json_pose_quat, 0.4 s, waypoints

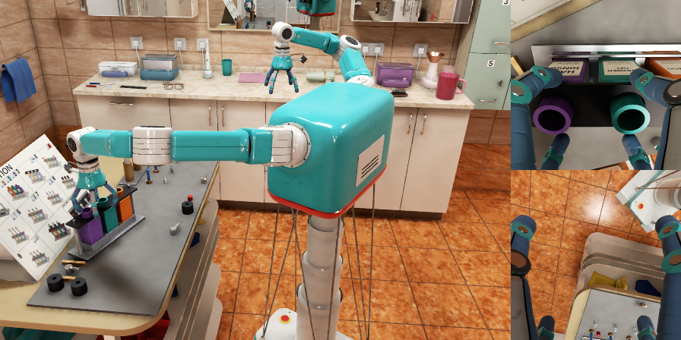R 390 -299 319, 0 0 -100, 0 100 0, 126, tips 0 -73 123, 72 0 123, 0 72 123, -72 0 123. L 501 537 139, -1 1 -100, 80 -61 -1, 82, tips 0 48 123, 47 0 124, 0 -47 124, -47 0 123. Base. Camera -556 1188 868, 52 -72 -47, -81 -59 0
{"right": {"position": [0.390, -0.299, 0.319], "rotation": [0.001, 0.000, -1.000, -0.001], "gripper": 0.126, "thumb": [0.000, -0.073, 0.123], "index": [0.072, 0.000, 0.123], "middle": [0.000, 0.072, 0.123], "ring": [-0.072, 0.000, 0.123]}, "left": {"position": [0.501, 0.537, 0.139], "rotation": [0.005, -0.896, -0.444, 0.004], "gripper": 0.082, "thumb": [0.000, 0.048, 0.123], "index": [0.047, 0.000, 0.124], "middle": [0.000, -0.047, 0.124], "ring": [-0.047, 0.000, 0.123]}, "base": [0.000, 0.000, 0.000]}

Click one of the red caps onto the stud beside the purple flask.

{"left": {"position": [0.499, 0.511, 0.189], "rotation": [0.005, -0.896, -0.444, 0.003], "gripper": 0.071, "thumb": [0.000, 0.039, 0.123], "index": [0.039, 0.000, 0.123], "middle": [0.000, -0.039, 0.123], "ring": [-0.039, 0.000, 0.123]}}
